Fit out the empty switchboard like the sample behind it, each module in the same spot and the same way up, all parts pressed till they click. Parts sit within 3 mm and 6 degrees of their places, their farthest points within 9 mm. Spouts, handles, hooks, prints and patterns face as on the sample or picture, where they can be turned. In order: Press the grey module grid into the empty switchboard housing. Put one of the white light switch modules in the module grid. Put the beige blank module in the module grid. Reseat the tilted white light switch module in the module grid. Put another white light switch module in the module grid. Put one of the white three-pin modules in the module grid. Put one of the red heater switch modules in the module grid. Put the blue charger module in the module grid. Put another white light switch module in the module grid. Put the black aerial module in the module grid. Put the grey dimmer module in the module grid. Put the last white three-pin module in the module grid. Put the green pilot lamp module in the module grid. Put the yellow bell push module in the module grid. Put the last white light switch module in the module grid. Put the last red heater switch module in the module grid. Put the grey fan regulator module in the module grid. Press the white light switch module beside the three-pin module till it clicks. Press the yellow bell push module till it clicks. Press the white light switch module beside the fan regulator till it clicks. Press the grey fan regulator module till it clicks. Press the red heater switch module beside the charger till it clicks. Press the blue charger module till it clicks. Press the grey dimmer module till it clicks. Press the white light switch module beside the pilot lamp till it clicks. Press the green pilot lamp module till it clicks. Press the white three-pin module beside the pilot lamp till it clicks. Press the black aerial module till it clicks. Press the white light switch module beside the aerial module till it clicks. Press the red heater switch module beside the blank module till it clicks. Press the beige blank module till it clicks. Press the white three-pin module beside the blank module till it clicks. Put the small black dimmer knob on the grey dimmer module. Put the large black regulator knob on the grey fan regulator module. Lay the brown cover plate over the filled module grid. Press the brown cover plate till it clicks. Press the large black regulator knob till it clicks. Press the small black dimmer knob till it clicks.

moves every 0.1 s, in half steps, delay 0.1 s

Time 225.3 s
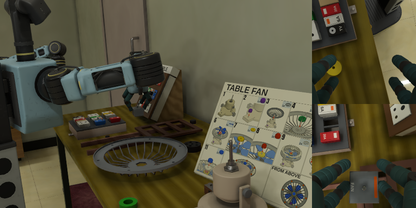C514 R471589625486589544596500530036t519474631i519526631m481528631r481472631e493538525 L387584665504597474401500485078t519547631i519453631m481453631r481547631e311551676

R379504611504486501500m500485496r500516496e486486639
R384508598504486501500e477488628
R397514581502488500500m500484496e474494609
R420522558502490500500r500517496e477504582
